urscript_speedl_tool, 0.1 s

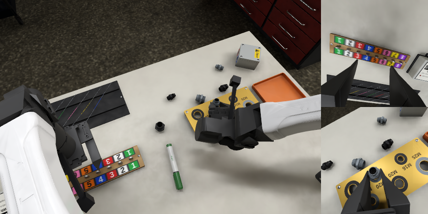R 168 569 313, -1 75 66, 100 -1 3, 27. L -205 497 80, -5 100 -2, -88 -5 -47, 75. Camera 612, -2 88 47, 100 3 0

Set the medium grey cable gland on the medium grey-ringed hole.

speedl(in_tool([-0.015, -0.012, 0.018, 0.03, 0.01, 0.04]), a=5) # right
rq_move(199) # right
speedl(in_tool([0.000, 0.000, 0.000, 0.00, 0.00, 0.00]), a=5) # left
rq_move(0) # left
